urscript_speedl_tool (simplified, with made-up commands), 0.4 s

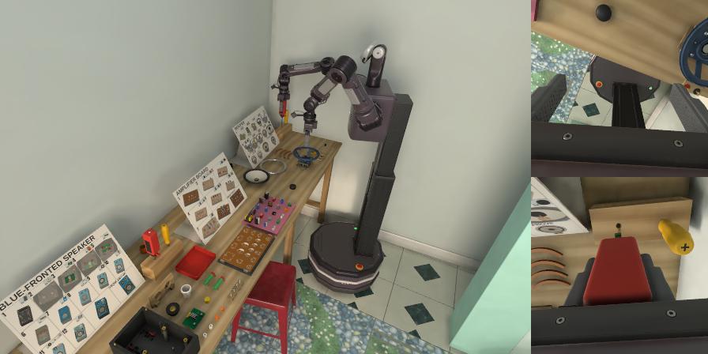R 150 925 2231, 0 100 0, 44 0 90, 42. L 256 854 1624, 0 100 0, 16 0 99, 110. Base. Camera 1964, 2 57 82, 100 -3 0

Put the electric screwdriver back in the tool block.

right: speedl(in_tool([0.001, -0.002, 0.033, 0.00, 0.02, 0.00]), a=5)
right: rq_move(186)
left: speedl(in_tool([0.000, 0.000, 0.000, 0.00, 0.00, 0.00]), a=5)
left: rq_move(0)
set_base([0.000, 0.000, 0.000])
